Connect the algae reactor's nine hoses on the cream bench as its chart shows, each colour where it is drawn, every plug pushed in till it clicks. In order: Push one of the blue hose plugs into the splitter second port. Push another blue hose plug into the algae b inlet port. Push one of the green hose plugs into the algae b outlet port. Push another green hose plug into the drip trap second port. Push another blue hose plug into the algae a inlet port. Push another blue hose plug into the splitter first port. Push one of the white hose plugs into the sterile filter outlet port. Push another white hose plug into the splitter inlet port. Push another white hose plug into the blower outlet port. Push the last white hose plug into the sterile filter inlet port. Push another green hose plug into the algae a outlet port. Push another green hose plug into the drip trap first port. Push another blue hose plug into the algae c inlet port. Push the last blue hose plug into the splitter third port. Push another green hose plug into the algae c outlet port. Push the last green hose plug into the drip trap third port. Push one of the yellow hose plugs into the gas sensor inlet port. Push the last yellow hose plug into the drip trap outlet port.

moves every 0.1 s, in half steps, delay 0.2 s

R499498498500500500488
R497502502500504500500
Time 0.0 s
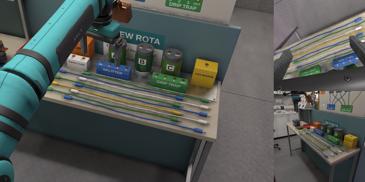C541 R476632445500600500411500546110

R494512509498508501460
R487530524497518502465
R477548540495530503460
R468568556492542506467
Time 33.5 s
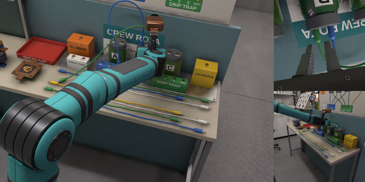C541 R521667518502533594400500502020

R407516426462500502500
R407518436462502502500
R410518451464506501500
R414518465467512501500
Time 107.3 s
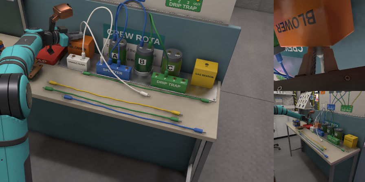C541 R444680559575523561437500578014

hold
hold
hold
hold
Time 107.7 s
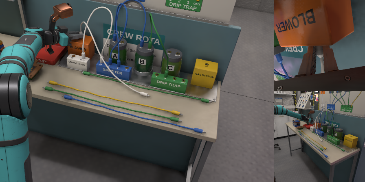C541 R444680559575524561437500578014

R499494496
hold
hold
R499494496500500500515
R499494496500500500506
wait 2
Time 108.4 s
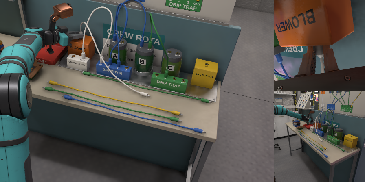C541 R443680559575524561437500578026

R499496496
R492492489
R478486479
R460478464
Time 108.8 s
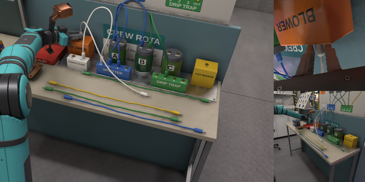C541 R443680559575524561437500578020

R447474449498496504500
R440474432494492509500
R446482416487484516504
R461490403479476522500
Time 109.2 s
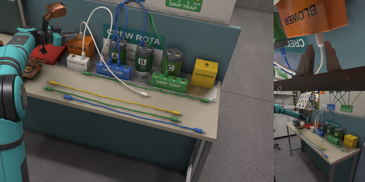C541 R436677552574525562436500577020

R476500395471468528500
R486506393464462532500
R491508396461460532505
R496508403462462529500
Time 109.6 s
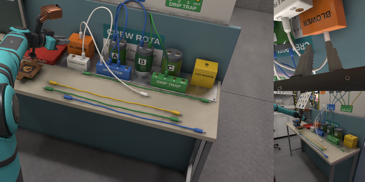C541 R429676536560543567425501566024

R498508409462464526500
R498508413463466524500
R504506419462466519503
R512504426463464516500
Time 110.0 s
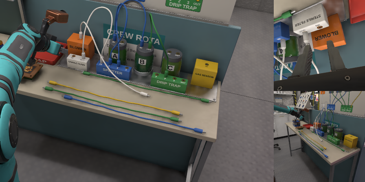C541 R429678519536567565412500548029

R525504434461464515500
R540504438460462513500
R551504440458458510500
R560504439454454508500
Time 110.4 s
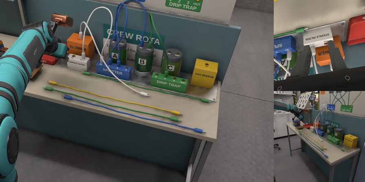C541 R431680506516583553404500528032

R569506438453450506500
R577506439452448502500
R586510442457444498500
R597514447464440494500
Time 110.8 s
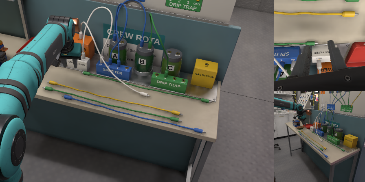C541 R443681495499596528400500495032

R608518452469436490500
R616518456473434489500
R621520460475432488500
R622522461478432486500
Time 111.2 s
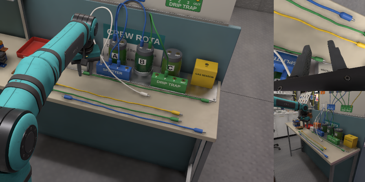C541 R458683487496599510407500463032

R622522466480432482500
R624524475482434481500
R627524490482434478500
R629528507482434474500
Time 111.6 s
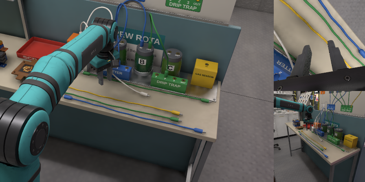C541 R479688481503600497431500428032

R630532522485436471500
R628534533488438469500
R616536534492444471500
R597536530494454475500
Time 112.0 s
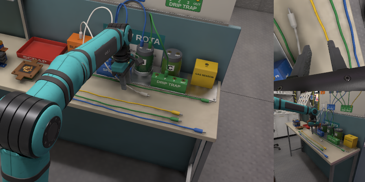C541 R501693483519598493464500407032

R568532521496468481500
R540524511498482487500
R519514503500492493500
R507508500
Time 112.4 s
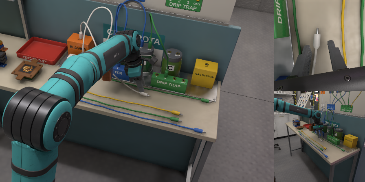C541 R517699488533594496490500401032

hold
hold
hold
hold
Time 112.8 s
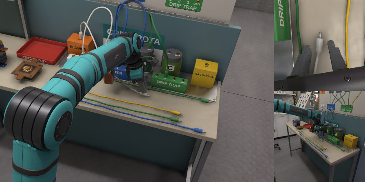C541 R518701489535594497492500400032

hold
R500498500
hold
hold
R499498498
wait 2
R499508498500498500500
R499518498
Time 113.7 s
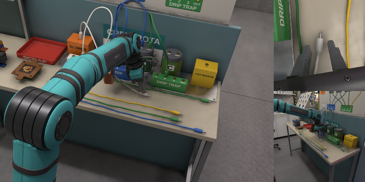C541 R518701489535594497492500400032

R499532498500498497500
R499538498
R499534498
R499524498
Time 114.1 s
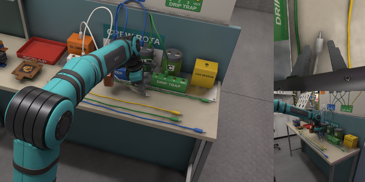C541 R518705489536593497493500400032

R499512498
hold
hold
R500498500501498502468
